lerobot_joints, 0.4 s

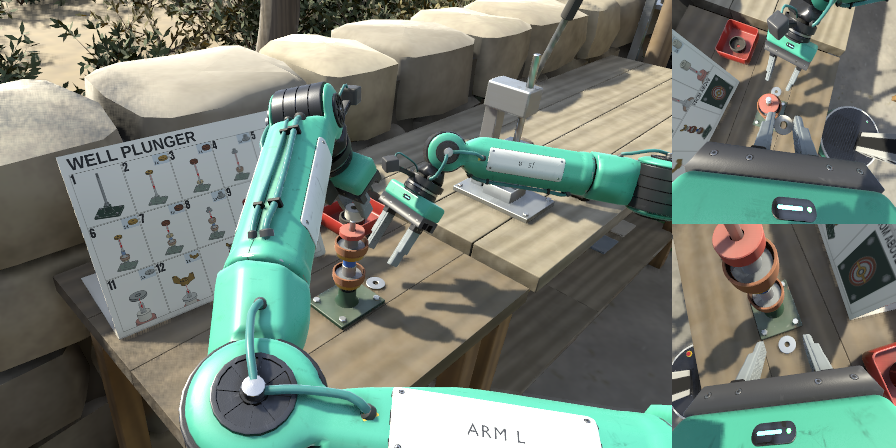R joints 79 5 -77 57 -83 69 -44, 715 128 76, -2 56 -83, 100 2 0, 56. L joints 92 54 -76 92 110 -76 148, 655 245 237, 18 -53 -83, -94 -33 1, 27. Torso joints 584. Camera 87 671 654, 69 -48 -54, -54 -84 5
{"right_j1.pos": 78.8, "right_j2.pos": 4.7, "right_j3.pos": -76.5, "right_j4.pos": 57.2, "right_j5.pos": -83.1, "right_j6.pos": 68.7, "right_j7.pos": -44.4, "right_grip.pos": 51, "left_j1.pos": 91.8, "left_j2.pos": 54.0, "left_j3.pos": -76.4, "left_j4.pos": 92.3, "left_j5.pos": 109.7, "left_j6.pos": -75.8, "left_j7.pos": 148.2, "left_grip.pos": 24, "t1.pos": 583.9}

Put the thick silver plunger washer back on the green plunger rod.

{"right_j1.pos": 77.9, "right_j2.pos": 4.6, "right_j3.pos": -76.8, "right_j4.pos": 56.7, "right_j5.pos": -83.2, "right_j6.pos": 68.1, "right_j7.pos": -45.7, "right_grip.pos": 51, "left_j1.pos": 92.5, "left_j2.pos": 47.4, "left_j3.pos": -78.2, "left_j4.pos": 85.1, "left_j5.pos": 109.1, "left_j6.pos": -74.3, "left_j7.pos": 146.9, "left_grip.pos": 14, "t1.pos": 583.5}
